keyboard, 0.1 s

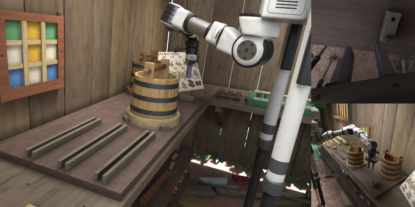R 207 242 1406, 0 100 0, 1 0 100, 32. Base. Camera 430, 3 29 96, 100 -10 0

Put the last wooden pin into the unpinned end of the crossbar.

> d9 f10 w13 q7
